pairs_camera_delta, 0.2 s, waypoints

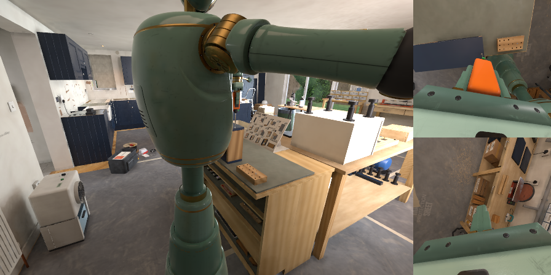R 654 -8 326, 54 84 -3, 70 -46 -55, 0. L 190 -228 1100, 2 95 32, 9 32 -94, 42. Base. Camera 1431, -1 -95 -32

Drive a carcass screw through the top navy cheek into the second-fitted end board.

R: position x=+1 y=+0 z=+2 rotation rx=-0.1 ry=+0.0 rz=+0.0 | L: position x=+0 y=+10 z=+4 rotation rx=+0.0 ry=+0.5 rz=+0.2 grip=-10 | base forward=+0 left=+0 turn_left=+0.0
